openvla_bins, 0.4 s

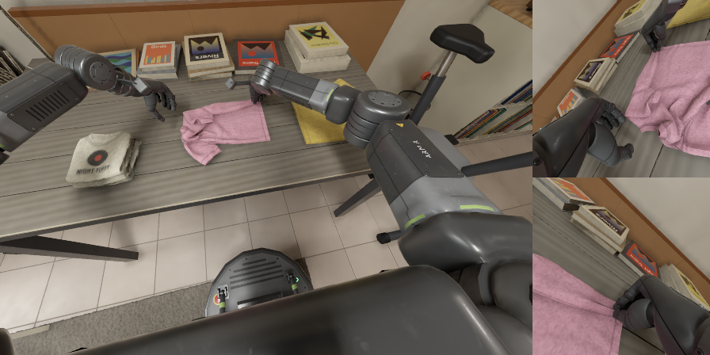R -47 -313 712, -6 32 95, -20 -93 30, 0, tips 15 40 125, 21 52 126, 4 47 124, -12 47 122, -28 49 110. L -329 -215 585, -4 47 88, -33 83 -46, 40, tips 15 -19 124, 21 -74 125, 4 -74 125, -12 -75 121, -28 -77 109. Base. Head -12 52. Camera 1248, 4 -47 -88

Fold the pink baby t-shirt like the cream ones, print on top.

128 128 128 128 128 128 0 128 128 128 128 128 128 128 128 128 128 128 128 128 128 128 135 135 136 126 149 167 108 128 128 128 128 128 128 128 128 128 128 128 128 128 128 128 128 128 128 128 128
